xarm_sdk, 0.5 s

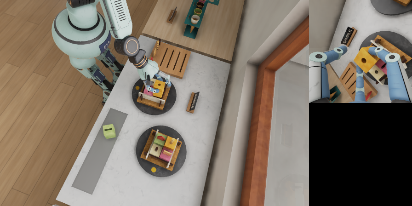R 488 -246 988, 61 2 -79, -79 -2 -61, 53, tips 0 -42 147, 28 14 149, -27 14 149. Base. Camera 556 -676 1734, -8 40 -91, 94 34 7
arm.set_servo_cartesian([488.0, -246.4, 988.0, -142.1, 0.5, -88.3])
arm.set_gripper_position(318)
arm.move_thumb(0.0, -42.2, 146.7)
arm.move_index(27.6, 13.8, 149.3)
arm.move_middle(-27.5, 13.6, 149.1)
base.move(0.0, 0.0, 0.0)

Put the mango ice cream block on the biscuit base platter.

arm.set_servo_cartesian([487.8, -245.7, 980.0, -142.1, 0.5, -88.4])
arm.set_gripper_position(232)
arm.move_thumb(0.0, -42.1, 146.7)
arm.move_index(17.6, 11.8, 146.9)
arm.move_middle(-18.1, 11.3, 146.5)
base.move(-0.1, -0.1, 0.0)
